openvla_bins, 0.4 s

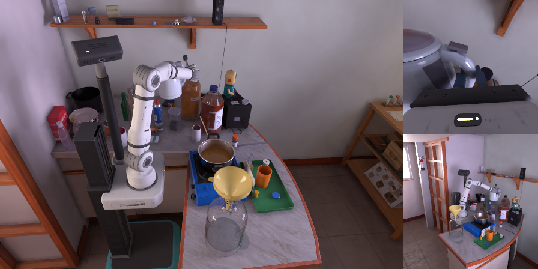R -114 -406 1624, -29 -33 90, 90 -42 13, 21. Base. Camera 2037, 4 -77 -63

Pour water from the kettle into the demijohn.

85 97 185 128 118 120 0 128 128 128
